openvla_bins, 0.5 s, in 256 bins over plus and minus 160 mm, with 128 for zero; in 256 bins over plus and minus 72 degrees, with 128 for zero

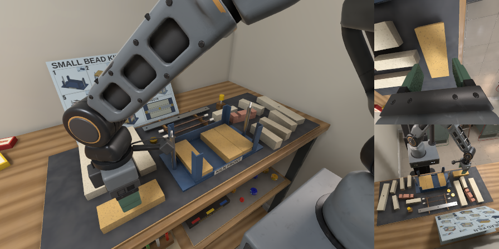R -133 143 371, 2 82 57, 52 48 -71, 64. Base. Camera 410, -1 -82 -57

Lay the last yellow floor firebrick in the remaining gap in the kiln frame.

128 136 133 128 128 129 174 128 128 128
